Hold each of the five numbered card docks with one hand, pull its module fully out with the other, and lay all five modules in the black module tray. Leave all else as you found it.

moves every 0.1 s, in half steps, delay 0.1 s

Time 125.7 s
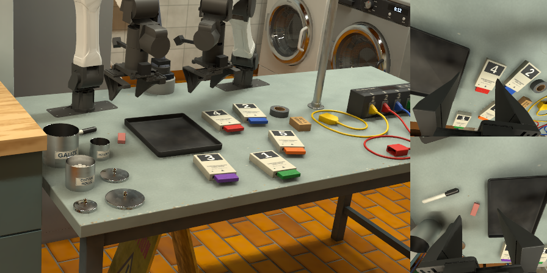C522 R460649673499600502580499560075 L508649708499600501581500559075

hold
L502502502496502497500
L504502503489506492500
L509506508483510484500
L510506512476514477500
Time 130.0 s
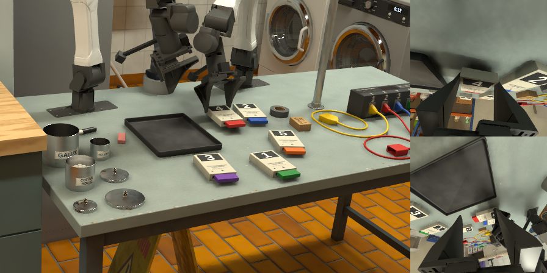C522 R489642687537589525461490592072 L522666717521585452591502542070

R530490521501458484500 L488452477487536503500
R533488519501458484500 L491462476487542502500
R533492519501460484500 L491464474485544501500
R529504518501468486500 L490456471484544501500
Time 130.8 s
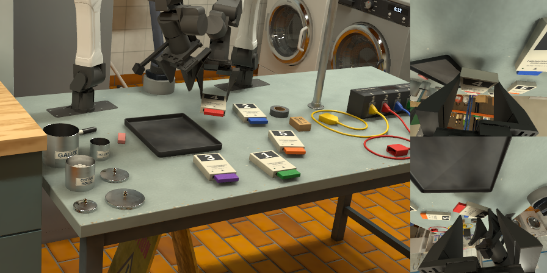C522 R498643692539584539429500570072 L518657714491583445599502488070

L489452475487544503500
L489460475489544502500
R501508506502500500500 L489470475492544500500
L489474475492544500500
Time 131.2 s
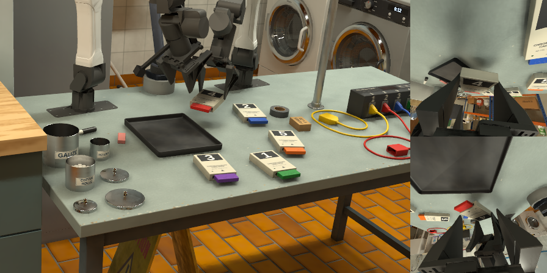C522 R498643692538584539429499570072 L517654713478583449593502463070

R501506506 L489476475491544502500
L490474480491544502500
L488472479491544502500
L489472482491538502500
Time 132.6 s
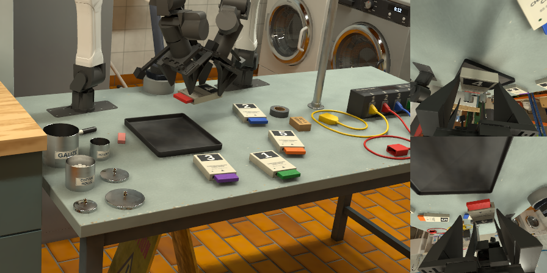C522 R498645693539583540429499571072 L515650711458582462568501427070

R509532518509502498500
R505530515
R504526511
R502520511
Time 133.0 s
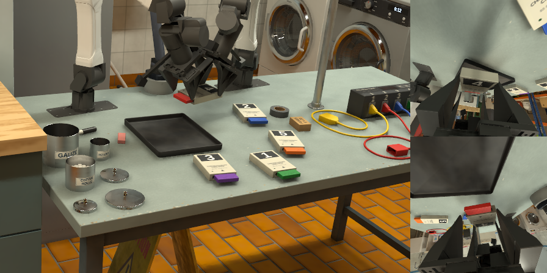C522 R500649695541581543430498572072 L515650711458582462568501427070

R502514509
hold
hold
R499508506504500501468
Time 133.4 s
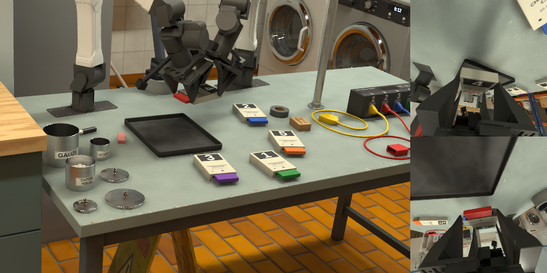C522 R500651695541581543430498572072 L515650711458582462568501427070

hold
hold
hold
R495506503502500502500 L498486489495502503500
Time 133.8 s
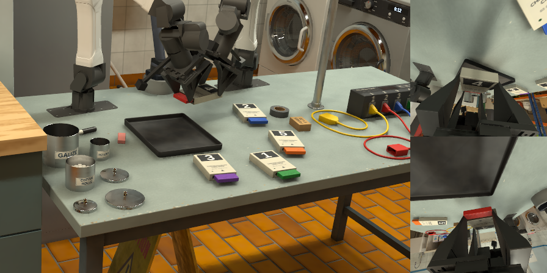C522 R500651695541580543430498572053 L515650711458583462568501427070

R476506487494504509500 L520494514503498496500
R452508468489506516500 L542504545513494488500
R432510451483510525500 L562514574524492482500
R415512436478512530500 L583526603535488477500
R397512416470516539500 L603538633547486471500
R380510400466518544500 L620548663560482465500
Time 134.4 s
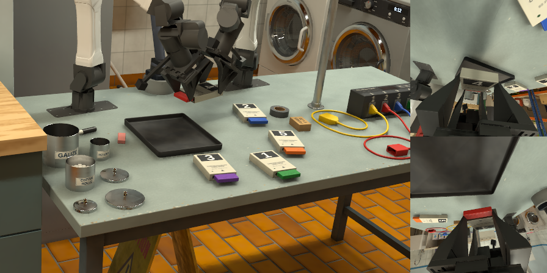C522 R500650693543580542430500572053 L516648711458581459568498427070

R370512396466518548500 L628554681568482465500
R381510412473516541500 L609550673565484470500
R427500448 L566530624
L526506561520498490500
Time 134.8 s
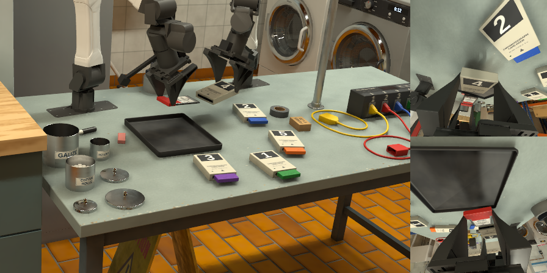C522 R486651681533589531435498576053 L530653728469591473573505432069

R486490487 L513492517
R494488491494500501500 L510488502
R498488491
hold
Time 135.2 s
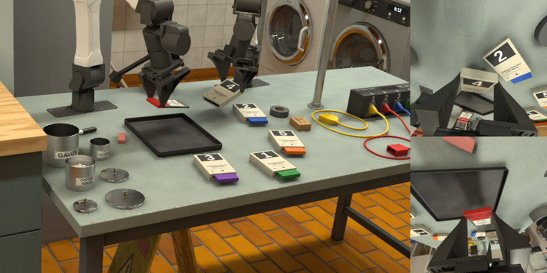C522 R482652680528592529436496577053 L533655735472595483574510433070

R500490490494502499500 L505488495495498497500
R500496492495510497500 L501486484488492498500
R500500492496520497500 L493484472484482499500
R498506489495530497500 L486488467482472500500
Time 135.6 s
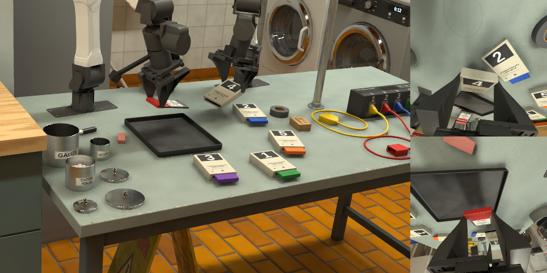C522 R482652679529592527437496578053 L533655735474595482575508434070

R495510487496538499500 L482494470484464501500
R495508487496542497500 L481500474485460501500
R499506485497544495500 L481502474485458501500
R500504488495544495500 L481508474488458500500
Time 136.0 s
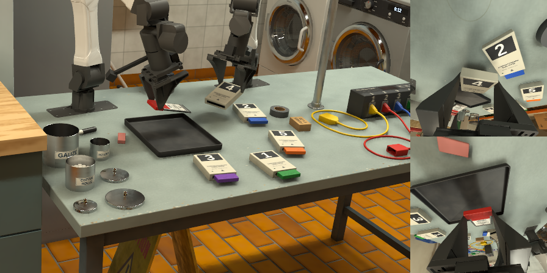C522 R482653678534592519455498589053 L531655730479593470587503451070

R500504488497544495500 L481514472490458500500
R500504488497544495500 L482512470490458500500
R500506488497544493500 L482514468490458500500
R502506490497542493500 L483514472488458500500
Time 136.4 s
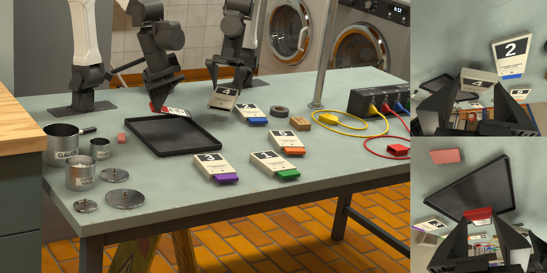C522 R482654676540591508481500598053 L528657726489591461597501476070

R504504493497540493500 L483514472488456500500
R504504491497542495500 L480504467485456501500
R502504490497542495500 L478498459483456503500
R502504490497542495500 L478496457483456503500
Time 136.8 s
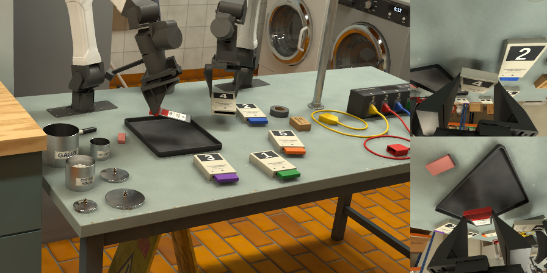C522 R483655674543590496507501600053 L525659722501589455600500503070

R502504490495542493500 L478494457484458501500
R502504490495542493500 L481496463484458501500
R502504490497540493500 L484502470486458499500
R504504491497540493500 L488520477488466498500
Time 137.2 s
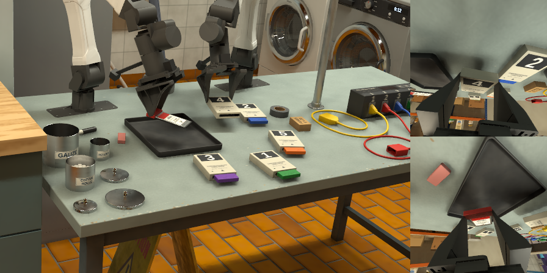C522 R482657672542589483534502594053 L522661719514587452596501529070

R504504491497542493500 L489536482490476498500
R502502490495542493500 L493542484492486498500
R502504490497542493500 L498544489
R500510492497542495500 L501538494
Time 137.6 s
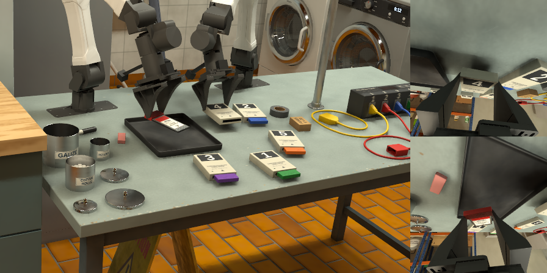C522 R482658671538588472558502582053 L520666716522585452590502544070

R499516494498542498500 L501528494496498499510
R500516492498542500500 L501514494
R502514492498542498500
R502516492498534498500
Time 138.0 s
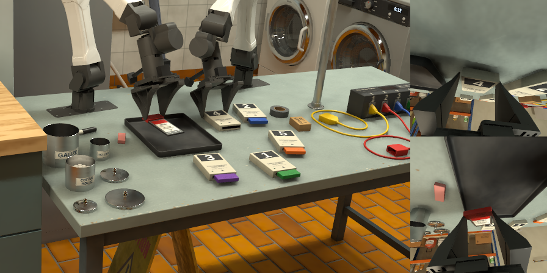C522 R482660670530587462577501563053 L520671715522584451589503545075

R502520492498526498500
R501524494498516500500
R500522498 L502504500
R500516500 L493478494495498503500
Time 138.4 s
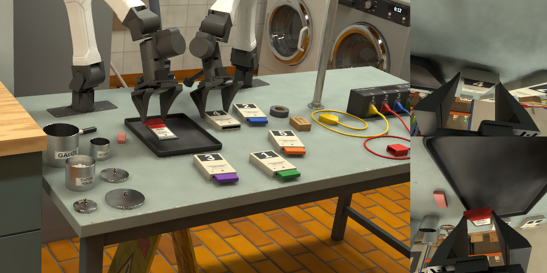C522 R482662668524587457587500548053 L520671715522584451589503545075

L488448489490498508500
R502506498 L502430498489502504500
L523428515493506494500
L550450547501514486500
